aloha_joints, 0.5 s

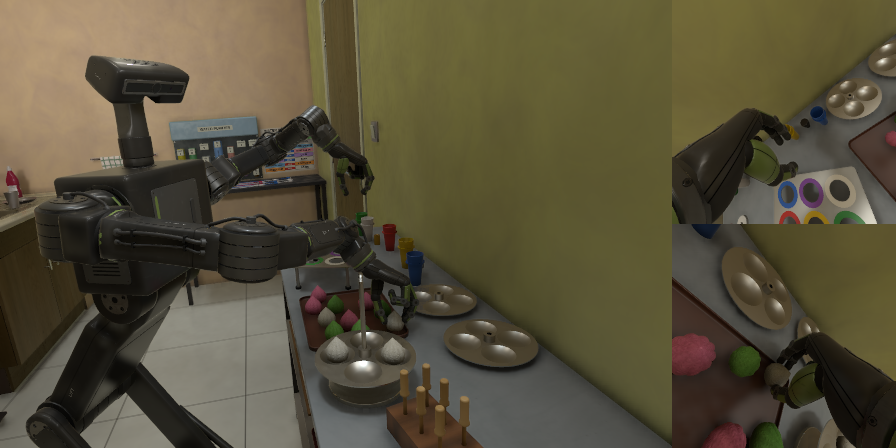R joints 83 2 -99 78 45 -74 62, 552 70 32, 9 -26 -96, 94 34 0, 30, tips 15 24 125, 24 71 126, 6 69 125, -9 41 63, -21 39 57. L joints 132 77 -106 122 78 -89 62, 423 354 268, 0 -1 -100, -94 -33 0, 35, tips 15 -22 124, 24 -71 125, 6 -72 126, -10 -41 66, -21 -39 59. Torso joints 412. Base. Camera 645 -784 479, -23 94 -25, 97 22 -7
[2.305, 1.336, -1.853, 2.124, 1.368, -1.553, 1.079, 0.36, 0.015, -0.022, 0.124, 0.024, -0.071, 0.125, 0.006, -0.072, 0.126, -0.010, -0.041, 0.066, -0.021, -0.039, 0.059, 1.452, 0.028, -1.726, 1.359, 0.778, -1.288, 1.077, 0.32, 0.015, 0.024, 0.125, 0.024, 0.071, 0.126, 0.006, 0.069, 0.125, -0.009, 0.041, 0.063, -0.021, 0.039, 0.057, 0.412, 0.000, 0.000, 0.000]

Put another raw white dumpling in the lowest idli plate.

[2.305, 1.336, -1.854, 2.126, 1.367, -1.553, 1.080, 0.36, 0.016, -0.022, 0.125, 0.024, -0.072, 0.125, 0.006, -0.071, 0.126, -0.010, -0.041, 0.066, -0.021, -0.039, 0.059, 1.549, 0.065, -1.677, 1.427, 0.867, -1.352, 1.043, 0.16, 0.015, 0.028, 0.124, 0.024, 0.068, 0.125, 0.006, 0.067, 0.125, -0.010, 0.041, 0.063, -0.021, 0.039, 0.057, 0.412, 0.000, 0.000, 0.000]
